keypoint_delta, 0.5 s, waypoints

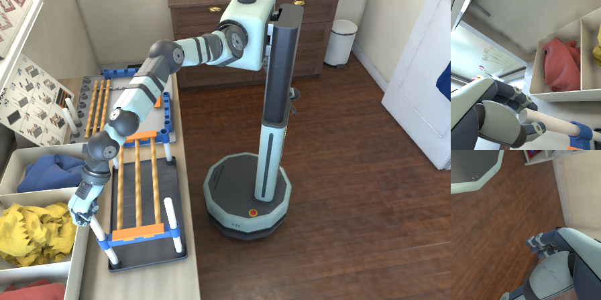R 313 1296 1503, 29 84 46, -96 25 15, 81, tips 13 -10 103, 18 89 104, 3 90 105, -11 90 102. L -348 739 452, 1 100 -3, 58 2 81, 13, tips 14 -26 104, 20 -52 105, 5 -52 105, -8 -36 47. Base. Camera 1854, 0 74 67, 100 0 0

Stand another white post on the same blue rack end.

R500500500 L499484500504500505498500496t499503500i500497500m500496500r500500500
